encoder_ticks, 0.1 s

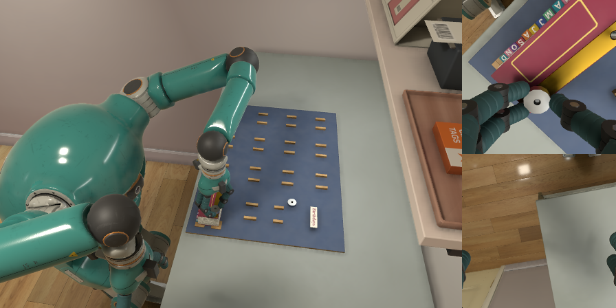R joints 46 134 9 106 137 -99 -59, 371 -346 1073, 0 0 -100, 0 100 0, 126, tips 0 -75 146, 12 74 147, -12 74 147. L joints 138 50 -86 117 -71 80 147, 391 17 888, 0 0 -100, 60 80 0, 17, tips 0 18 145, 12 -17 147, -12 -16 147. Torso joints 337. Base. Camera 615 -610 1754, -19 68 -70, 96 27 0
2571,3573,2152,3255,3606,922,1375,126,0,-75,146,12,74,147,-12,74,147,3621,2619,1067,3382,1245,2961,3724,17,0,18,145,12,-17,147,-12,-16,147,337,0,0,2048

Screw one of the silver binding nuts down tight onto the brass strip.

2571,3573,2151,3255,3606,922,1375,126,0,-75,146,12,74,147,-12,74,147,3591,2614,1103,3379,1230,2988,3416,1,0,2,138,12,-4,142,-12,-4,142,337,0,0,2048
